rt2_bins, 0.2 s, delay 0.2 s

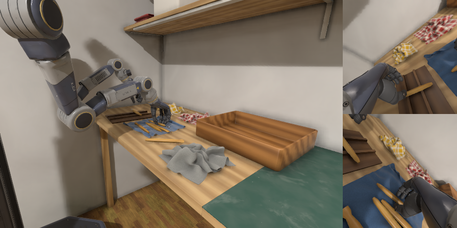R 549 4 776, 1 -2 -100, 96 28 0, 19, tips 15 30 124, 22 64 125, 4 64 125, -13 65 122, -27 67 109. L 538 236 854, 0 0 -100, -100 -7 0, 24, tips 15 -27 124, 21 -67 126, 4 -66 125, -13 -67 122, -28 -69 109. Base. Camera 74 -766 1070, 56 78 -27, 81 -58 1

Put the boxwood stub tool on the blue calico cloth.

0 129 128 138 128 128 128 203 128 128 128 128 128 128 128 128 128 128 128 128 128 128 128 128 128 128 128 128 128 191 128 128 128 128 128 128 128 128 128 128 128 128 128 128 128 128 128 128
